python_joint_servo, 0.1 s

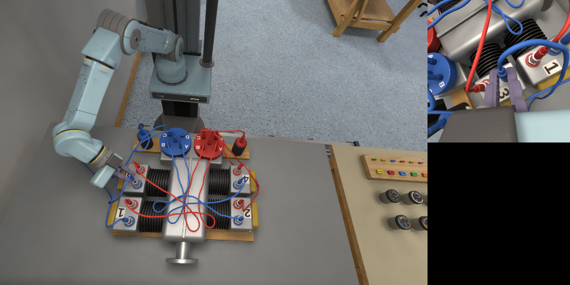R joints 13 45 -6 77 33 82 -137, 693 -41 224, 26 69 -68, 94 -35 1, 12. Torso joints 575. Base. Camera 900 172 883, -47 7 -88, -3 99 10
arm.servo_j([0.230, 0.778, -0.104, 1.341, 0.579, 1.428, -2.399])
arm.gripper.move(0.012)
torso.move(0.575)
base.move(0.000, 0.000, 0.000)

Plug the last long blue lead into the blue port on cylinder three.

arm.servo_j([0.278, 0.796, -0.052, 1.361, 0.643, 1.442, -2.469])
arm.gripper.move(0.000)
